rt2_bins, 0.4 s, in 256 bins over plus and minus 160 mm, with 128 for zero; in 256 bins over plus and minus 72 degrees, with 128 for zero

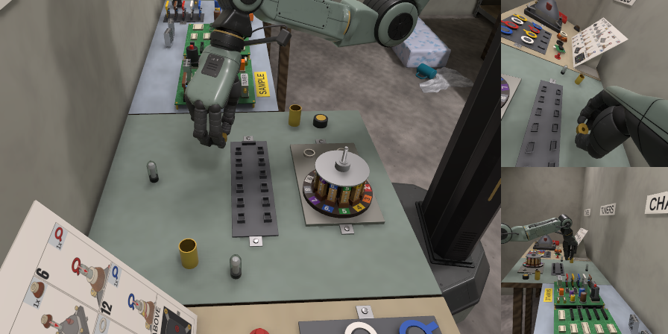R 587 342 97, -1 -6 -100, 36 93 -5, 17, tips 19 39 147, 31 75 149, 7 75 149, -13 52 67. Camera 454 967 572, 9 -74 -66, -99 -12 1

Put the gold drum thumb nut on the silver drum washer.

0 51 142 153 128 128 153 250 128 128 128 128 128 128 128 128 128 128 128 128
